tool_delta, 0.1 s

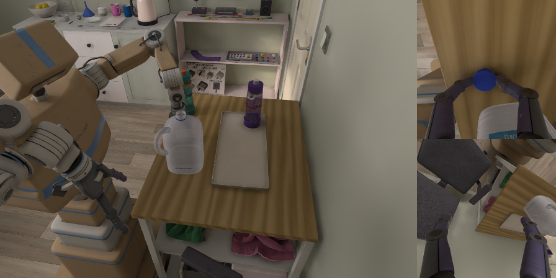R -223 548 400, 34 93 14, -24 -6 97, 126, tips 0 -75 146, 0 74 147. L -149 832 965, 0 100 0, 99 0 -17, 36, tips 0 23 145, 0 -30 146. Base. Camera 847, -2 66 75, 100 3 0

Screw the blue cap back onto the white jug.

R500500500t500500500i500501500 L500500501500500500485t500479492i500532489 B500500500
